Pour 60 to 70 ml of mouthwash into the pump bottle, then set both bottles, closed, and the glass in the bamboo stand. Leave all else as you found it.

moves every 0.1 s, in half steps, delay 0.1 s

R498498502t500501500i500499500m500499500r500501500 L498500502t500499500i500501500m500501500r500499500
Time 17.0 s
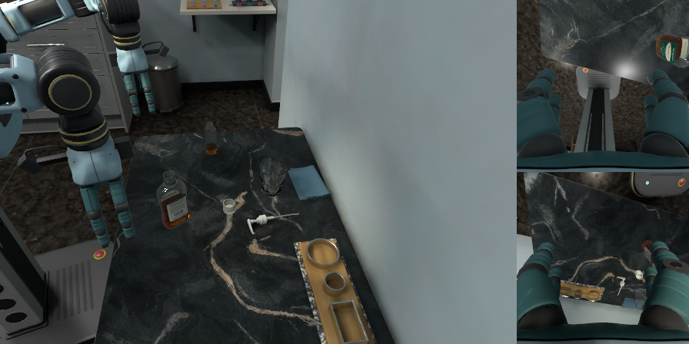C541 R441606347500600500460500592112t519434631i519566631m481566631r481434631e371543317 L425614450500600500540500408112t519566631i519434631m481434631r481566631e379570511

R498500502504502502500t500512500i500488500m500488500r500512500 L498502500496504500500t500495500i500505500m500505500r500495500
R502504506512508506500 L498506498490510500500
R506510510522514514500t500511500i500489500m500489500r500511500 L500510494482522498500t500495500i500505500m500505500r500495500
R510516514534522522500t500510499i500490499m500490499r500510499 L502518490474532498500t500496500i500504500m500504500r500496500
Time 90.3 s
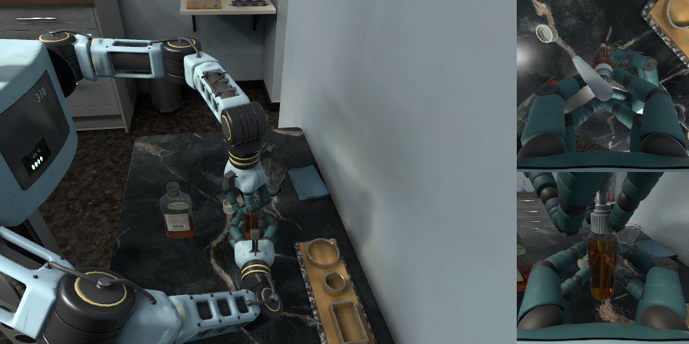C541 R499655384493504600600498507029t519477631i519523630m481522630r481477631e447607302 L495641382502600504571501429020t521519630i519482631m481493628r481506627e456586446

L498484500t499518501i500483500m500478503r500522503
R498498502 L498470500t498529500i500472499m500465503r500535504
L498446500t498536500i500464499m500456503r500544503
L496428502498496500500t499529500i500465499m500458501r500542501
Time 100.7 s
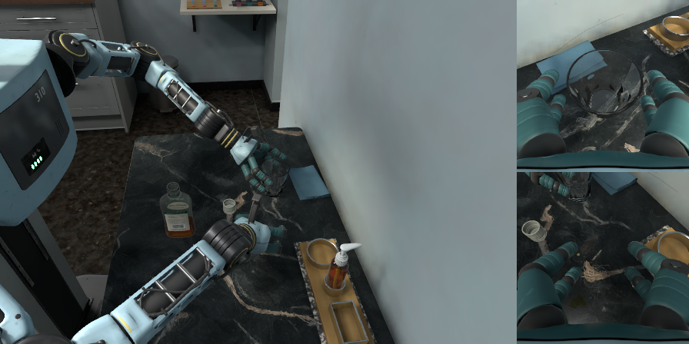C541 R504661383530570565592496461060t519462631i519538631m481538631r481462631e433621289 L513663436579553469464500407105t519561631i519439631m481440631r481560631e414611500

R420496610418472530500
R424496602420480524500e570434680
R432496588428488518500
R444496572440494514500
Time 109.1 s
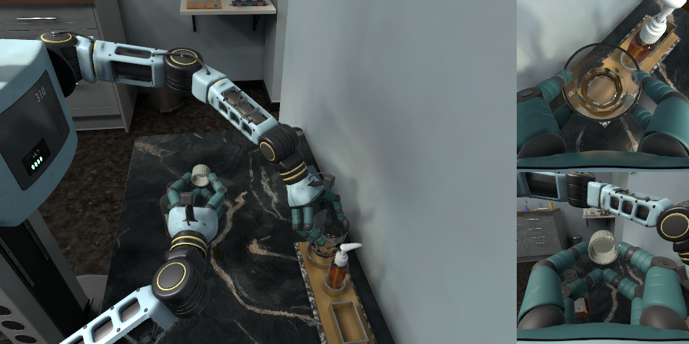C541 R474618373501500600600500499028t519479631i519523631m481506626r481494626e408634281 L540653376550577459436501423070t519542631i519456631m481462631r481534631e455594448

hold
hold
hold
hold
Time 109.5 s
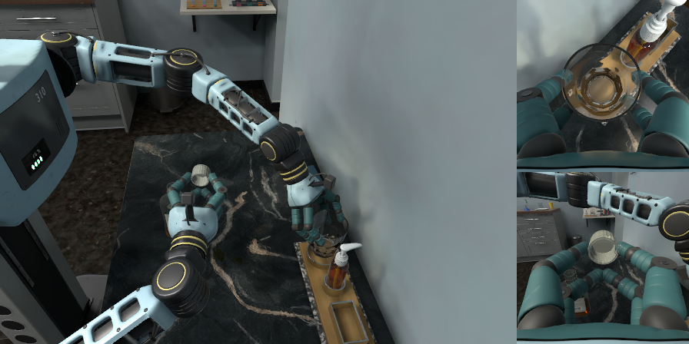C541 R474618373501500600600500499028t519479631i519523631m481506626r481494626e408634281 L540653376549577460436501423071t519542631i519456631m481462631r481534631e455594447

hold
L498500500
L498504500502500500500
L496508500
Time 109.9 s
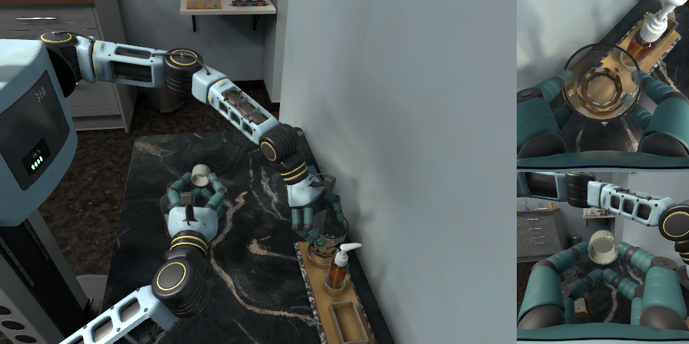C541 R474618373501500600600500499028t519479631i519523631m481506626r481494626e408634281 L540653376549577460436501423071t519542631i519456631m481462631r481534631e455594447

L496510502
L496510502
L496510502
L496510500
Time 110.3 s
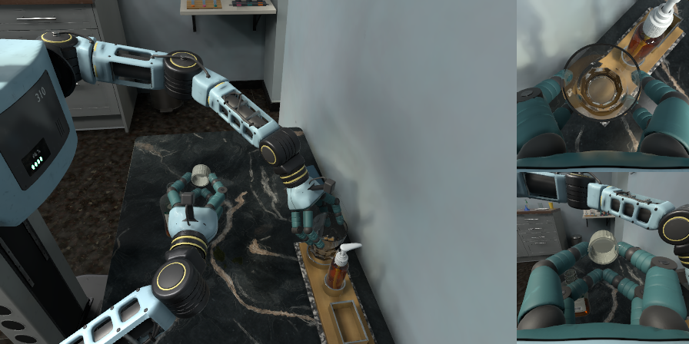C541 R474618373501500600600500499028t519479631i519523631m481506626r481494626e408634281 L540655376549578461436502423071t519542631i519456631m481462631r481534631e455595446

L498512500
L498512502
L496512502
L496510502
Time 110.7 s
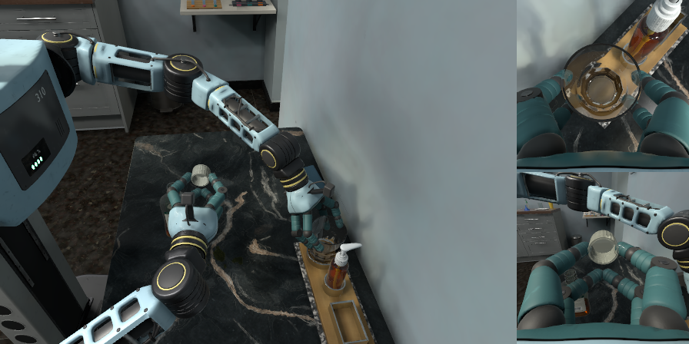C541 R474618373501500600600500499028t519479631i519523631m481506626r481494626e408634281 L540658376549578461436502423071t519542631i519456631m481462631r481534631e455597445

L496508502
L498504502
L498504502
hold
